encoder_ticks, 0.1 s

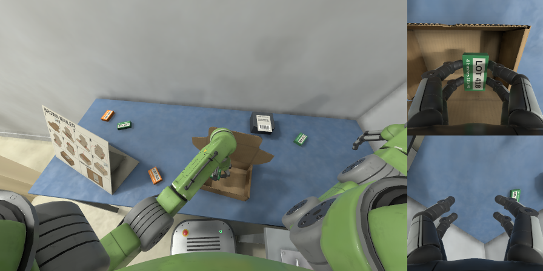R joints 59 23 72 16 58 -144 -39, 356 -652 238, 1 0 -100, 80 60 1, 73, tips 18 -45 147, 18 44 146, -18 45 147, -18 -45 146. L joints -44 -26 83 45 46 -129 -17, 363 -73 84, -1 1 -100, 31 95 1, 38, tips 18 27 146, 18 -27 146, -18 -27 146, -18 27 146. Torso joints 731. Base. Head -2 56. Camera 104 -6 766, 56 -2 -83, -3 -100 0
2719,2310,2871,2230,2703,408,1608,73,18,-45,147,18,44,146,-18,45,147,-18,-45,146,1550,1751,2997,2561,2576,575,1849,38,18,27,146,18,-27,146,-18,-27,146,-18,27,146,731,0,0,2048,2027,2686

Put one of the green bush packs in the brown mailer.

2719,2308,2873,2230,2704,407,1609,73,18,-44,147,18,45,146,-18,45,147,-18,-45,146,1549,1767,2909,2578,2517,676,1799,23,18,10,141,18,-2,138,-18,-2,138,-18,2,138,732,0,0,2048,2026,2685
